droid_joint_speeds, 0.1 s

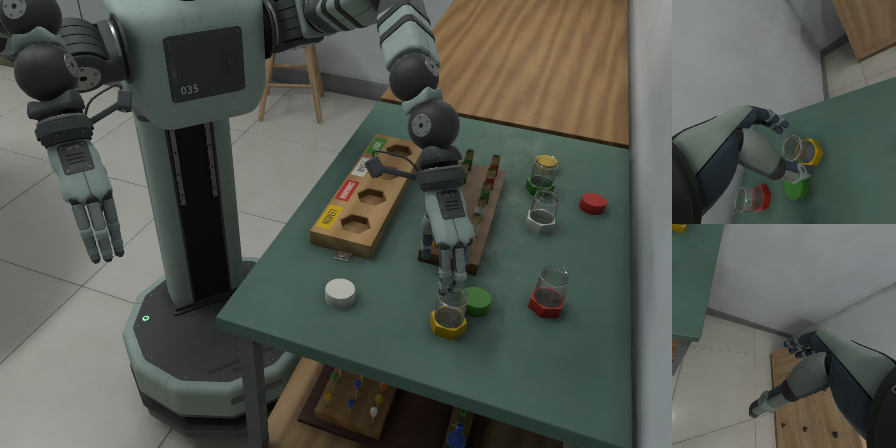R joints 152 51 46 117 62 -4 -29, 492 -264 186, 0 0 -100, 100 0 0, 81, tips 13 -10 103, 18 89 104, 3 90 105, -11 90 102. L joints 120 13 40 66 32 -16 -37, 680 136 102, 0 0 -100, -98 22 0, 62, tips 13 -2 105, 20 -77 106, 5 -77 105, -9 -34 56. Torso joints 622. Base. Camera 1159 -308 667, -69 40 -61, 48 88 3

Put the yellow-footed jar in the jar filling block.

[0.01, 0.00, 0.01, 0.02, 0.01, 0.00, 0.02, 0.00, 0.000, 0.000, 0.000, 0.000, 0.000, 0.000, 0.000, 0.000, 0.000, 0.000, 0.000, 0.000, -0.19, -0.07, -0.07, -0.25, 0.00, -0.01, 0.07, 0.23, 0.000, 0.000, 0.000, 0.000, 0.000, 0.000, 0.000, 0.000, 0.000, 0.000, 0.000, 0.000, 0.000, 0.000, 0.000, 0.00]
